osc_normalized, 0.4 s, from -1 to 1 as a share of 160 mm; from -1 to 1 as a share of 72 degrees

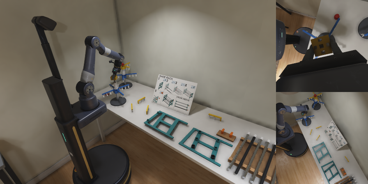R 458 93 298, -19 38 -91, 89 45 0, 53. Base. Camera -579 -1117 960, 66 58 -48, 62 -78 -10

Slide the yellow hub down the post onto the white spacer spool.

[0.003, -0.002, -0.172, 0.000, 0.000, 0.000, 0.20, 0.000, 0.000, 0.000]
